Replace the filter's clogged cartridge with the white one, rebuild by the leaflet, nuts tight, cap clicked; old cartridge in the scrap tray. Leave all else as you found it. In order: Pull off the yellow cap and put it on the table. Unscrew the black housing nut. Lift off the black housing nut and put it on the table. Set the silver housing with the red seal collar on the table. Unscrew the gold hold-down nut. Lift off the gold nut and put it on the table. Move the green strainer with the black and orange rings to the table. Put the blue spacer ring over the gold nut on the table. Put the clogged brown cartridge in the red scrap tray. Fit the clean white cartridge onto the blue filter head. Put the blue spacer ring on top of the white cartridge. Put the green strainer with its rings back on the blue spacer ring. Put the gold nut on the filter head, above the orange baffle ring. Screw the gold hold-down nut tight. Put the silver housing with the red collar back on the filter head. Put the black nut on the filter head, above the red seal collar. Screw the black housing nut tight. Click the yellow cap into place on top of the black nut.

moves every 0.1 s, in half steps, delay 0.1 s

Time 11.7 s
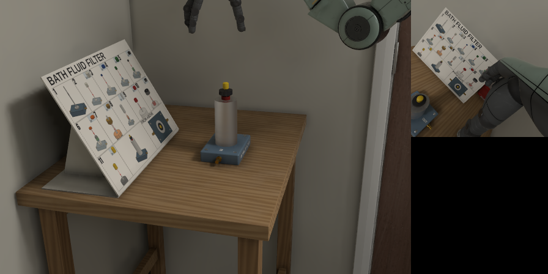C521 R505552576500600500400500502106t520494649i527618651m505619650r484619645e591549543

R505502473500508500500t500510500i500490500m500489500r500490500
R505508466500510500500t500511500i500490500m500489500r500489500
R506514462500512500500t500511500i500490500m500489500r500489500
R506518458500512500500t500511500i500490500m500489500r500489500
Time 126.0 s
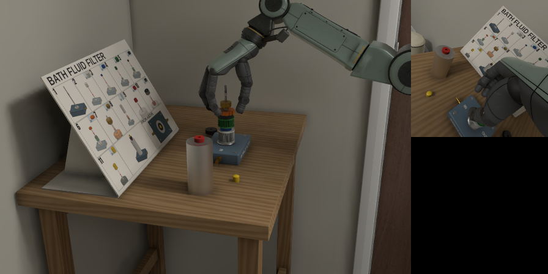C521 R512594535502600492402500480036t520528648i527584650m505584650r484585645e612568516

R546502507497492500500
R530500540
R494500575
R472500600
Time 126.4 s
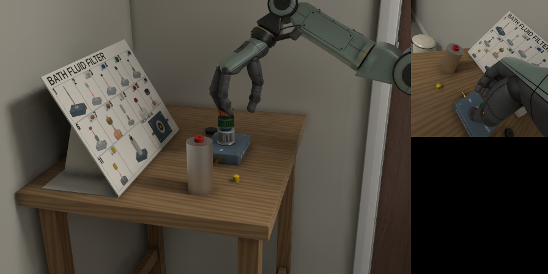C521 R518594539502599490404499473036t520528648i527584650m505584650r486591646e615569517

R474502615r498489498
R463502581m499491498
R445498525i498491499r500499500
R460496461m500499500
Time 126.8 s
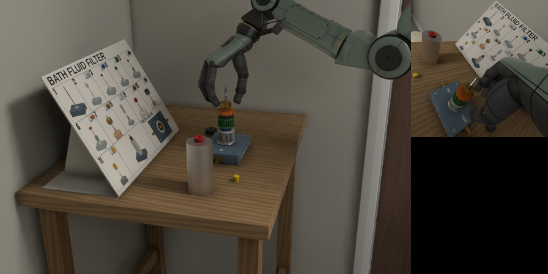C521 R509595557503599489403500474037t520528648i527585650m505584649r484583645e606562529

R496498415i500499500
R523500396
R531500397t504504500
R545500436500500500500t502504500
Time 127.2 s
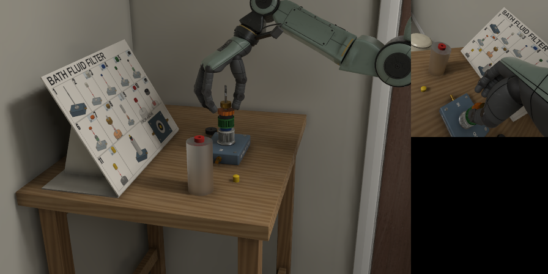C521 R509594539502600491403500474038t519526649i527583650m505583650r484584645e607565522

R559500488
R535502542
R494502580
R473500602t499500500r499499500
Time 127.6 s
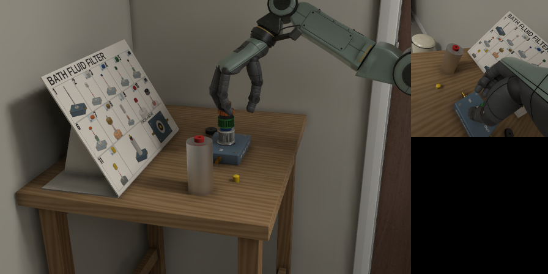C521 R518594538502600490404499473035t520529649i527583650m505583650r486590646e615569517

R477502615r499490498
R466502582r500497499
R445498525
R458496462
